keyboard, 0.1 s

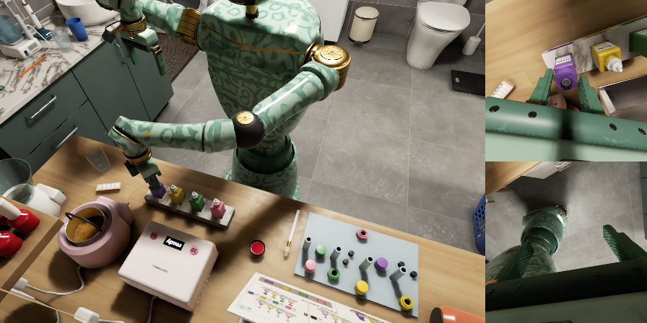R -325 521 809, 0 100 0, -84 0 54, 110. L -301 707 483, 0 100 -1, 61 -1 -79, 39. Base. Camera 805, -3 79 61, 100 4 0

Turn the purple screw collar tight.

L> q13
